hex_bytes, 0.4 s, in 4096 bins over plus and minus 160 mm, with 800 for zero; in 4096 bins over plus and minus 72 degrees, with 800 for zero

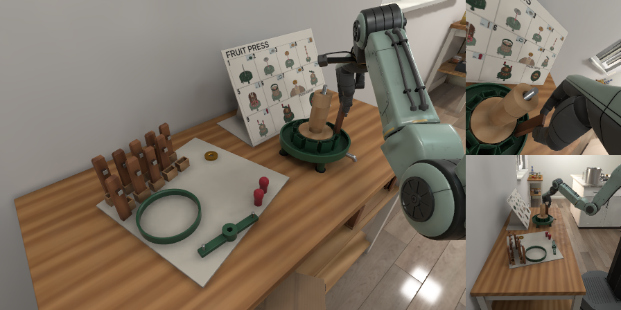R 312 341 674, 16 99 2, 15 -5 99, 13, tips 19 35 148, 20 80 149, 8 54 76, -14 51 67. Base. Camera 518, -1 61 79, 100 1 0

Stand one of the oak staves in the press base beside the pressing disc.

7DD809734800800800E52800800800800800800800800800800800800800800800
